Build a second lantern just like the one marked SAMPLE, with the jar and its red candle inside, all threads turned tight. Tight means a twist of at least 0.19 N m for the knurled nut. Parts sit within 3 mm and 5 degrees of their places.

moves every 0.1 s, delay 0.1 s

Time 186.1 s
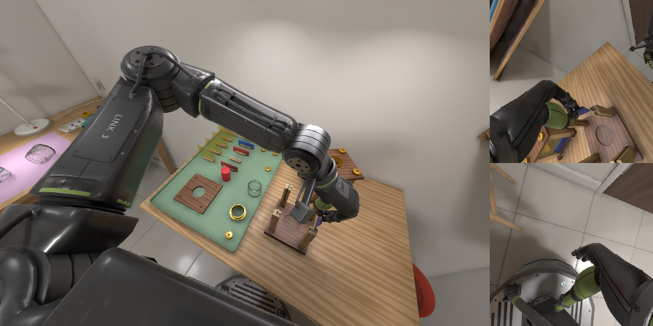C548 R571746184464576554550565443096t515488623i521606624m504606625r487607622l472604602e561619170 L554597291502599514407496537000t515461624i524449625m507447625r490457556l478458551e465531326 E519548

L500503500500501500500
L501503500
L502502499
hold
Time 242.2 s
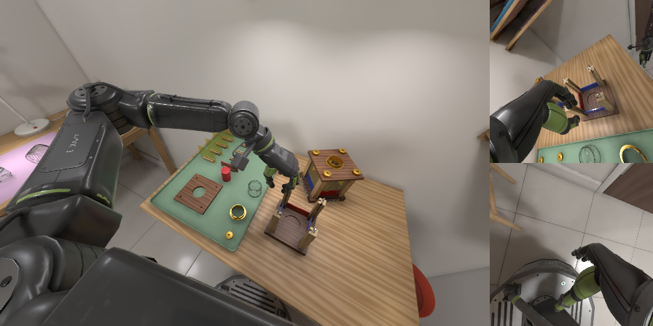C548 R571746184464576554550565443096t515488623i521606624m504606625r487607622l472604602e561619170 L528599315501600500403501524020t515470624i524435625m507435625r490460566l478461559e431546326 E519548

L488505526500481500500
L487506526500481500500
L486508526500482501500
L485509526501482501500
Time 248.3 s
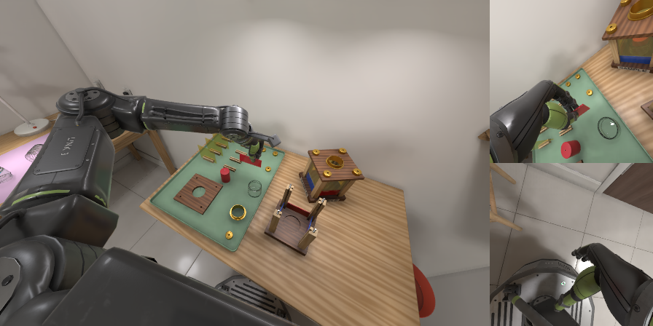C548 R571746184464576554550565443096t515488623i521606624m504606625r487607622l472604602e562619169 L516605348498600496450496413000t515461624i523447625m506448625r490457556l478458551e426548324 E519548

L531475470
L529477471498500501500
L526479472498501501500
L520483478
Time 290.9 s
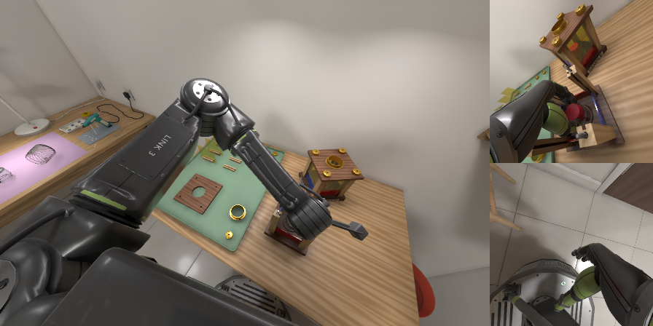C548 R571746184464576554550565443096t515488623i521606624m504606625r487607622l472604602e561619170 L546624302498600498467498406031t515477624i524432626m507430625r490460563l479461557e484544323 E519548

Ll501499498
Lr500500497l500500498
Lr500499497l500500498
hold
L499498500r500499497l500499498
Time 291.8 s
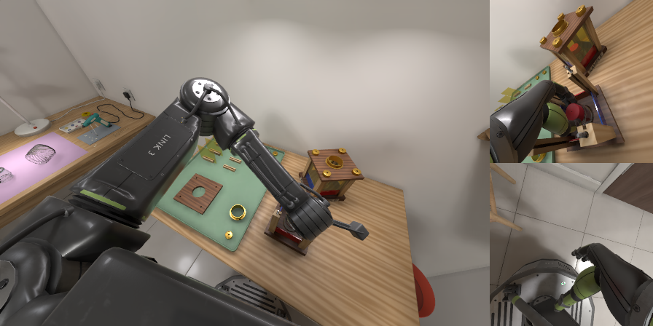C548 R571746184464576554550565443096t515488623i521606624m504606625r487607622l472604602e561619170 L546624302498600498467498406031t515477624i524432626m507430625r490459557l479460552e484543323 E519548

L499501501t502489498i499507499m499504499
L499501501t501496500i500502500m500502500
Lt500501500i500499500m500499500r500501500l500501501
Lt500503500i500497500m500497500
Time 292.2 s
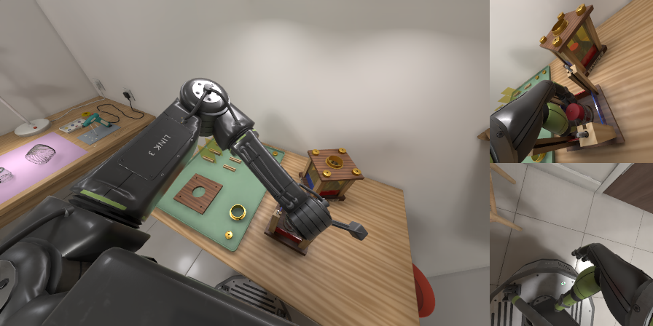C548 R571746184464576554550565443096t515488623i521606624m504606625r487607622l472604602e561619170 L545624302498600498467498406032t515478625i524432626m506430625r490458556l478459551e484544323 E519548

Lt500505500i500495500m500494500
Lt500509499i500489499m500491500r500501504l501501502
Lt500506499i500491499m500494500l501501505
Lt500503500i500495500r499499505
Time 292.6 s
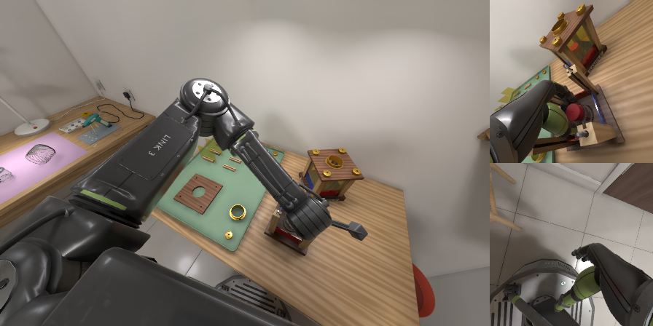C548 R571746184464576554550565443096t515488623i521606624m504606625r487607622l472604602e561619170 L545624302498600498467498406043t515483625i524426626m507424625r490459557l478460552e484544323 E519548

Lr500500505
Lr500501504l500500502
Lr500501503l500500502
Lr500500502
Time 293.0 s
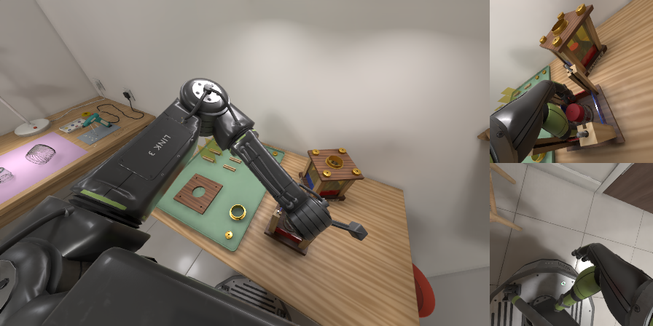C548 R571746184464576554550565443096t515488623i521606624m504606625r487607622l472604602e561619170 L545624302498600498467498406051t515486625i524421626m506421625r490460564l479461557e484544323 E519548

Ll500500502
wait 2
L499489500
L499477500
L499464501e493476498
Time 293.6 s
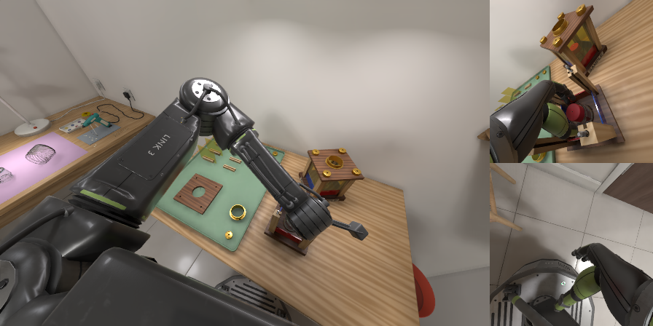C548 R571746184464576554550565443096t515488623i521606624m504606625r487607622l472604602e561619170 L545622302498600498467498406051t515486625i524421626m506421625r490460566l478461560e483543323 E519548

L499455501t500494500i500507500m500506500e491469496
L499450502t500488500i500513500m500512500
L497454506t500488500i500513500m500512500
L490469523500501500500t500489500m500505500
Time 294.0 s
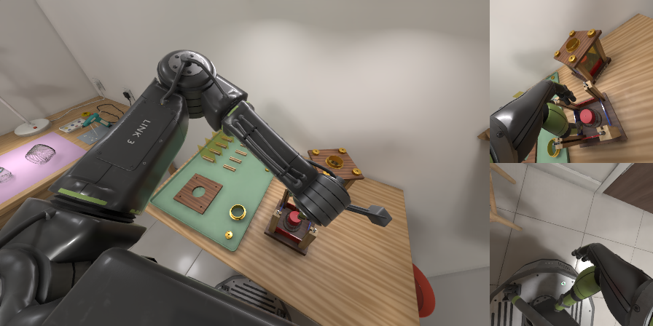C548 R571746184464576554550565443096t515488623i521606624m504606625r487607622l472604602e561619170 L545604302498600498467498406040t515481625i524427626m506426625r490460566l478461560e479531322 E519548

L482484541t500496500m500505500
L477494550500502500500t500500499i499502499m500501500
L475499550500503499500t500496498i499504499m500504499r500500499l501500499
L473503547t500498500i500501500m500501500r500501500l501500500e455506504
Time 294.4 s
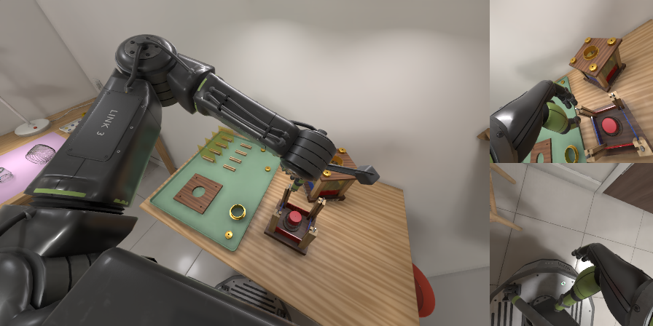C548 R571746184464576554550565443096t515488623i521606624m504606625r487607622l472604602e561619170 L539595317498600499465498406023t515472625i524435626m506434625r490460566l478461560e463528325 E519548

L471504544501502500500i500499500m500501500r500500501e458505500
L468505543501502500500r500500501e458507498
L466506541500502499500
L465507539500502499500
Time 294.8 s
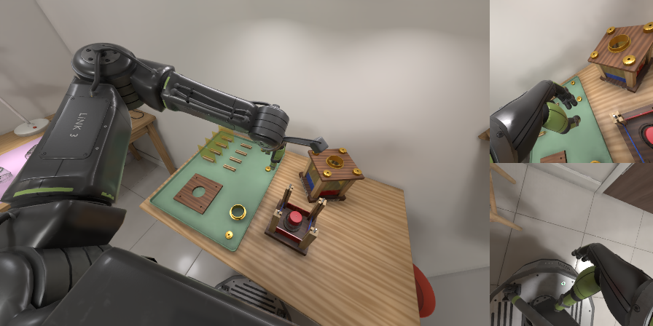C548 R571745184464576554551565443096t515488623i521606624m504606625r487607622l472604602e561619169 L527597337499600499462498408020t515471624i524436625m506435625r490460566l479461560e444531326 E519548

L462509538501502500500
L461510535501502500500
L459510534e464510488
L458511531500502500500e466507486
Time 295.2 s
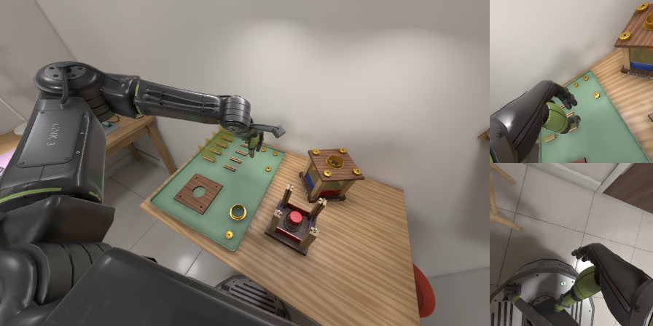C548 R571745184464576554550565443096t515488623i521606624m504606625r487607622l472604602e561619169 L511601353499600499459499409020t515470625i523436625m506435625r490460566l479461560e426537323 E519548

L457511529
L456512527500502499500
L456513524
L456514521501501500500
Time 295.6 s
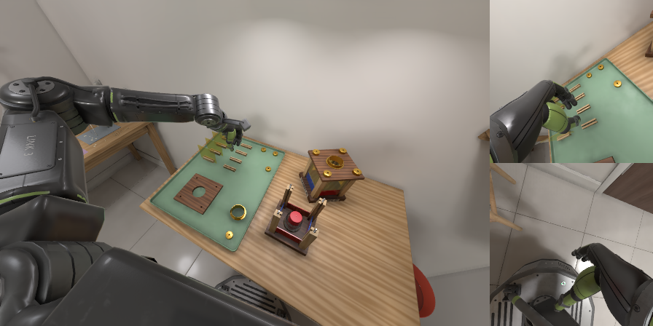C548 R571745184464576554550565443096t515488623i521606624m504606625r487607622l472604602e561619169 L492606366500600499456499410020t515470625i523436625m506435625r490460566l479461560e412541317 E519548

L459513518501502500500e479507485
L460513516e482506486
L463512514500501500500e484507487
L470511510500501500500e489506490
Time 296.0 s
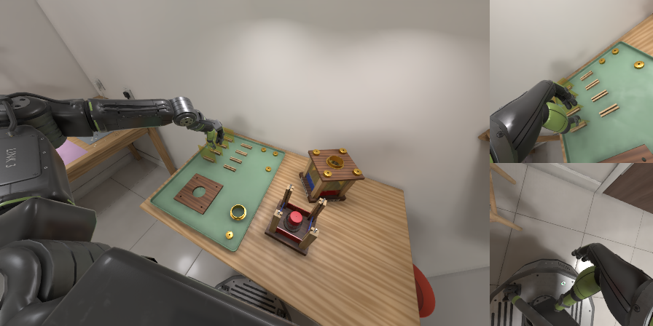C548 R571745184464576554551565443096t515488623i521606624m504606625r487607622l472604602e561619170 L474612375500600500454500411020t515470625i523436625m506435625r490460566l479461560e403545310 E519548

L478507508
L489503504
hold
hold
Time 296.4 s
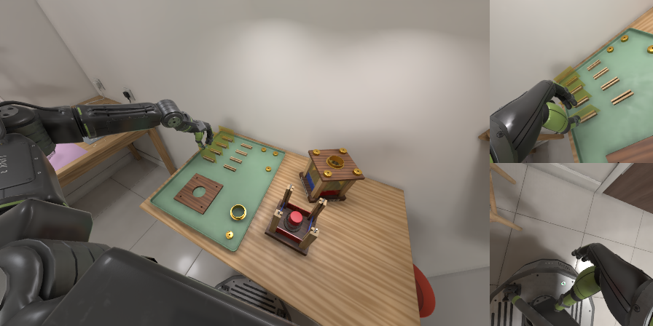C548 R572745184464576554551565443096t515488623i521606624m504606625r487607622l472604602e562619169 L463616378500600500454500411020t515470625i523436625m506435625r490460566l479461560e399547307 E519548

hold
hold
L502500500
L503500499
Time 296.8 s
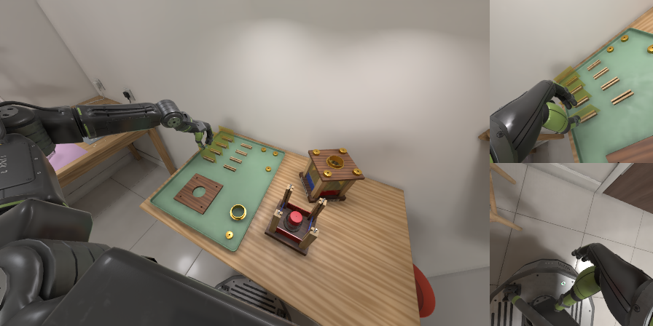C548 R571745184464576554551565443096t515488623i521606624m504606625r487607622l472604602e562619169 L464616378500600500454500411020t515470625i523436625m506435625r490460566l479461560e399547307 E519548

L503499499
hold
hold
L502502500500501500500
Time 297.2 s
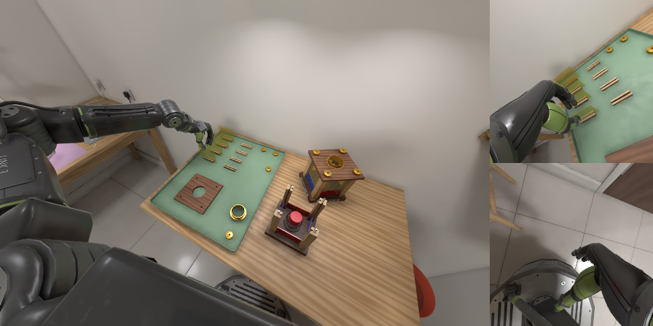C548 R571745184464576554551565443096t515488623i521606624m504606625r487607622l472604602e562619169 L464616378500600500454500411020t515470625i523436625m506435625r490460566l479461560e399547307 E519548

L504505500
L503510500
L502513500
L501515500
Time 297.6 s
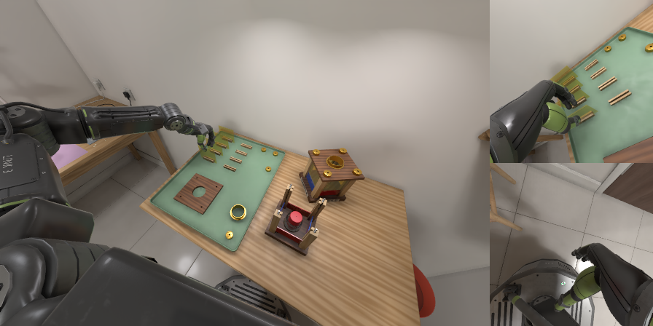C548 R571745184464576554551565443096t515488623i521606624m504606625r487607622l472604602e562619169 L465619378500600500453500412020t515470625i523436625m506435625r490460566l479461560e400548308 E519548

L500515500
L500515500
L501515500
L501512500
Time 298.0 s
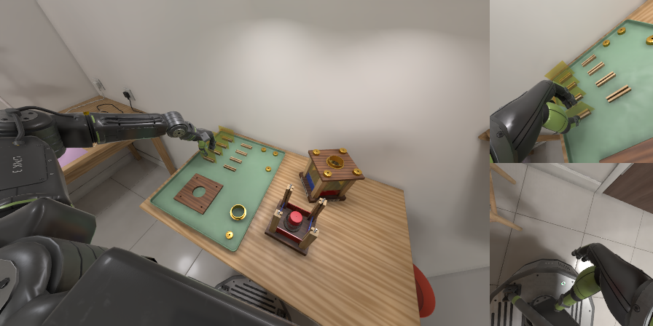C548 R571745184464576554551565443096t515488623i521606624m504606625r487607622l472604602e562619169 L465626378500600500453500412020t515470625i523436625m506435625r490460566l479461560e401550309 E519548

L501508500
hold
hold
Lt500494500i500504500m500505500
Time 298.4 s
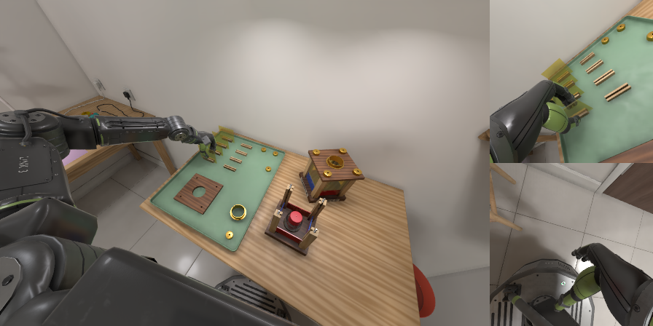C548 R571745184464576554551565443096t515488623i521606624m504606625r487607622l472604602e562619169 L465629378500600500453500412020t515470625i523436625m506435625r490460566l479461560e402552310 E519548

hold
Li500505500m500505500
Lt500495500i500505500m500505500
Lt500495500i500505500m500505500
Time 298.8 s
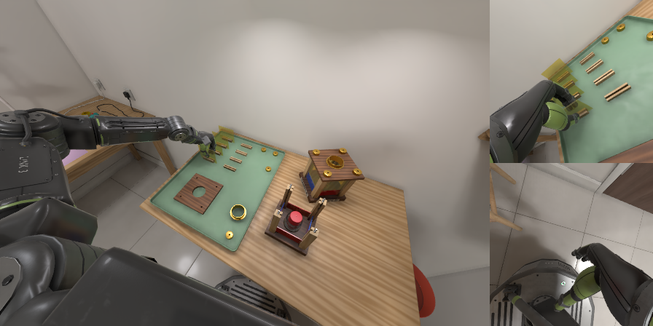C548 R571745184464576554551565443096t515488623i521606624m504606625r487607622l472604602e562619169 L465629378500600500453500412010t515465625i524440625m506441625r490460566l479461560e402552310 E519548

Lt500495500i500505500m500505500
Lt500495500i500505500m500505500
Lt499496500i500505500m500500499
Lt500494498i499502499m500502499r500500499
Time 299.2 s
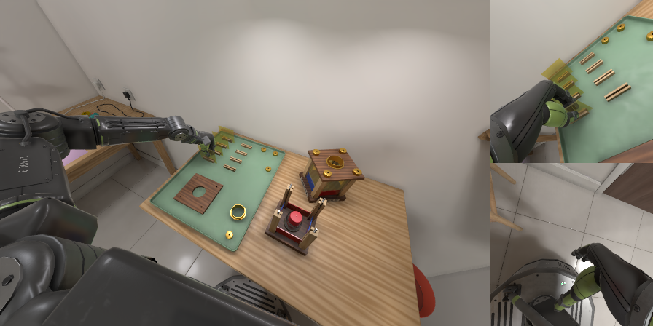C548 R571745184464576554551565443096t515488623i521606624m504606625r487607622l472604602e562619169 L465629378500600500453500412000t515461625i524445626m507445626r490460566l479461560e402552310 E519548

Lt501487495i499504498m499505497r500500497l500500498
L500501500t502483493i498506497m499508497
Li498507497r500500497l501500497
Li498508497r500500497
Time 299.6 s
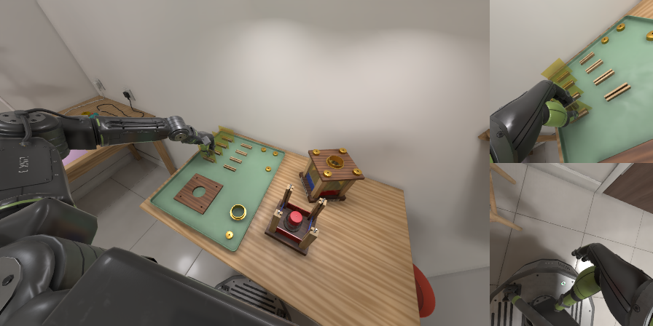C548 R571745184464576554551565443096t515488623i521606624m504606625r487607622l472604602e562619169 L465629378500600500453500412000t515458624i523445626m506445625r490460564l479461558e402552310 E519548

Lm500508496r500500497l501500497
Lr500500497
L500499500
L500493500r500500497l500500498
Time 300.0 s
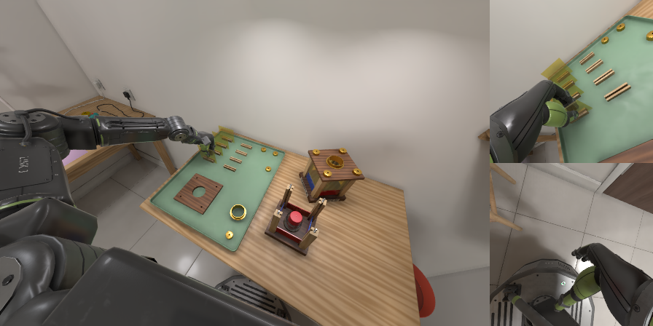C548 R571745184464576554550565443096t515488623i521606624m504606625r487607622l472604602e561619169 L465629378500600500453500412000t515459624i523445625m507446625r491460560l479461555e402552310 E519548

L502485500
L508473499500503500500e499488499
L516464496500506500500r499499499l500499499
L529461494500509500500
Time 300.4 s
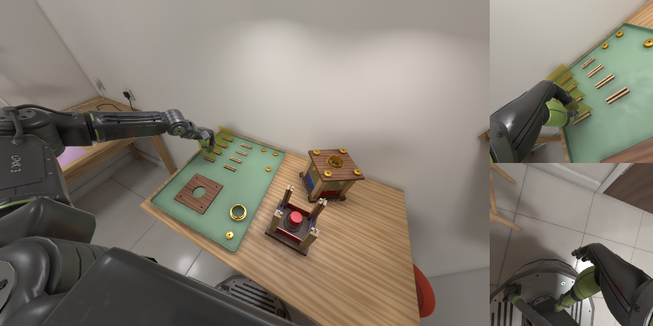C548 R572745184464576554551565443096t515488623i521606624m504606625r487607622l472604602e562619169 L467621378500600500450500413000t515459624i523445625m507446625r491460558l479461553e401549309 E519548

L539464492499513501500
L544467490499515501500r500499499l500499499
L547470488499516500500e521485514
L547475485499516500500
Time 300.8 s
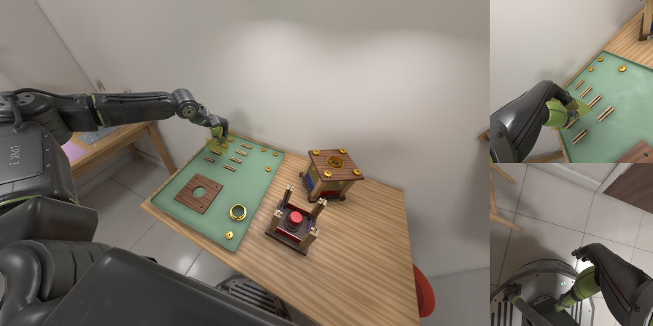C548 R571746184464576554551565443096t515488623i521606624m504606625r487607622l472604602e561619170 L483606374499600499434499425000t515459624i523445625m507446625r490459557l478459552e406544312 E519548

L548478482499517501500r500498499l500499499
L548481479499518501500
L548483476499518501500e528491513
L547484474500518501500e528490512
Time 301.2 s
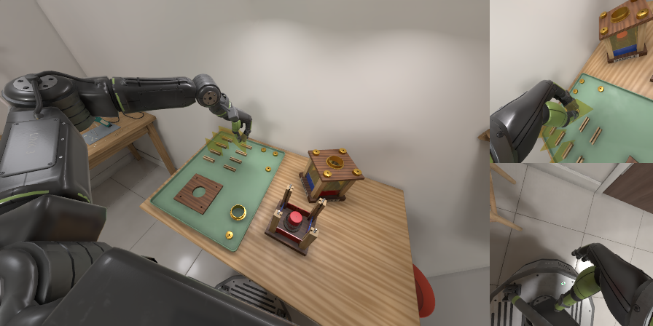C548 R571746184464576554550565443096t515488623i521606624m504606625r487607622l472604602e561619170 L504597365498600498417497445000t515459624i523445625m507446625r490457556l478458551e417539319 E519548

L546484472500518500500e529492511
L544484471499518500500e530494510
L543486468499519501500e531495509
L541486466499519501500e532495508
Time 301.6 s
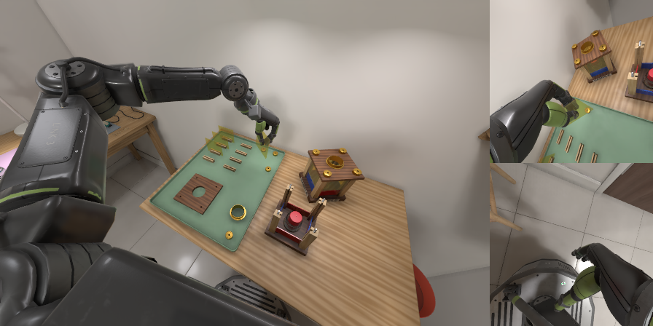C548 R571745184464576554550565443096t515488623i521606624m504606625r487607622l472604602e561619169 L524590352496600499405495470000t515459624i523445625m507446625r490457556l478458551e429535323 E519548

L540487464499519500500e532496507
L538489462500519500500e532496505
L536491460500519500500e533498504
L533494458500518501500e532498502
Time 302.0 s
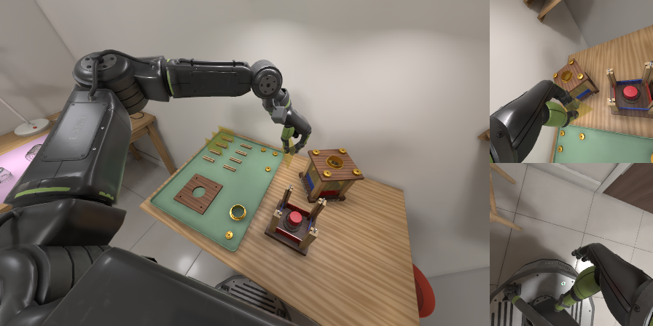C548 R571746184464576554550565443096t515488623i521606624m504606625r487607622l472604602e561619170 L541586336494600500400494499000t515459624i523445625m507446625r490457556l478458551e444533326 E519548

L531496457500518501500e534499501
L528498457500518501500e533501500
L526501456500519501500e533503499
L523502457500518500500e533502497
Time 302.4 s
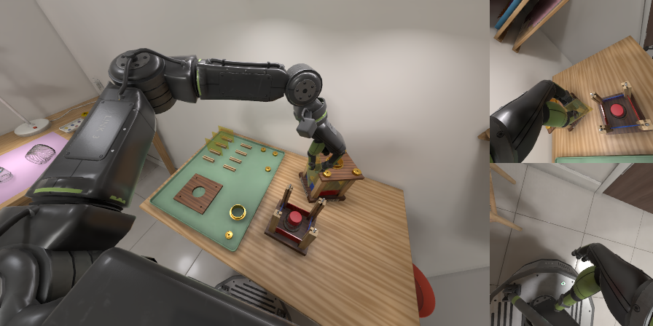C548 R571746184464576554550565443096t515488623i521606624m504606625r487607622l472604602e561619170 L554585317492600502404492526000t515459624i523445625m507446625r490457556l478458551e459533327 E519548

L519502461500516500500
L515502467500513500500
L511502474500510500500
L505501487
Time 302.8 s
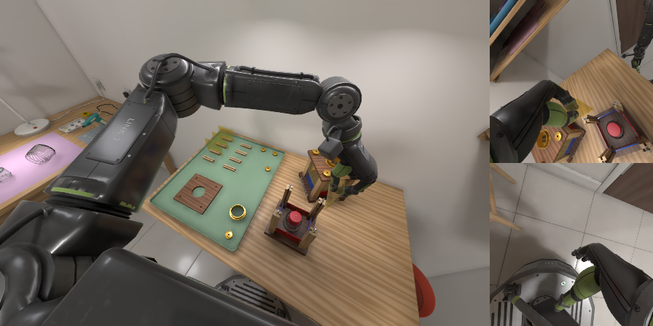C548 R571746184464576554550565443096t515488623i521606624m504606625r487607622l472604602e561619170 L562586301492600505412491547000t515459624i523445625m507446625r490457556l478458551e471534325 E519548

L500500496499501500500
hold
hold
hold
